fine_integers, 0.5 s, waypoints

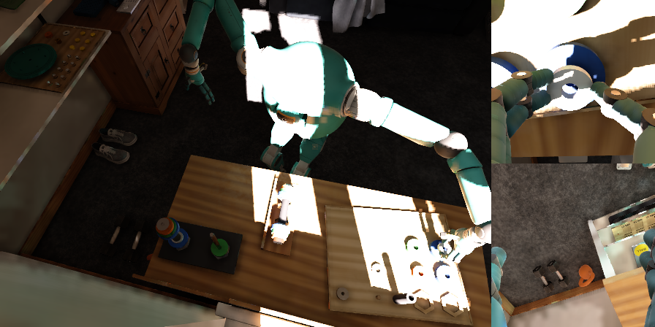R 225 -435 190, 0 -1 -100, 0 100 -1, 126, tips 0 -75 146, 12 74 147, -12 74 147. L 237 770 55, 0 0 -100, -96 -29 0, 35, tips 0 25 145, 12 -26 146, -12 -28 146. Base. Camera 833 299 1181, -37 -30 -88, -56 82 -4
22486,-43482,18997,-11,-31369,162,12610,0,-7492,14557,1151,7366,14673,-1152,7366,14673,23704,76962,5525,25173,-18752,-33,3475,0,2476,14478,1152,-2586,14615,-1151,-2831,14615,0,0,0

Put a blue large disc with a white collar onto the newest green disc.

22493,-43484,18991,-10,-31369,161,12610,0,-7487,14560,1152,7360,14675,-1151,7360,14675,23696,76976,3957,25254,-18799,-213,1994,0,1086,14039,1151,-1493,14330,-1151,-1618,14321,0,-5,0
